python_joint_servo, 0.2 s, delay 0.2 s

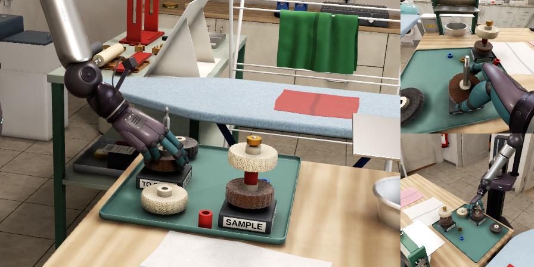R joints -45 40 -45 133 -15 -31 90, 504 27 72, 38 39 -84, 72 -69 0, 88, tips 15 -4 124, 24 98 125, 6 99 126, -10 43 56, -22 41 50. Torso joints 653. Camera 435 -1295 587, 10 94 -33, 99 -9 5
arm.servo_j([-0.778, 0.693, -0.794, 2.328, -0.267, -0.538, 1.565])
arm.gripper.move(0.088)
arm.move_thumb(0.015, -0.004, 0.124)
arm.move_index(0.024, 0.098, 0.125)
arm.move_middle(0.006, 0.099, 0.126)
arm.move_ring(-0.010, 0.043, 0.056)
arm.move_little(-0.022, 0.041, 0.050)
torso.move(0.653)

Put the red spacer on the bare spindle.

arm.servo_j([-0.890, 0.514, -0.924, 2.362, -0.257, -0.315, 1.505])
arm.gripper.move(0.077)
arm.move_thumb(0.015, 0.004, 0.124)
arm.move_index(0.024, 0.101, 0.125)
arm.move_middle(0.007, 0.091, 0.125)
arm.move_ring(-0.010, 0.040, 0.066)
arm.move_little(-0.021, 0.039, 0.060)
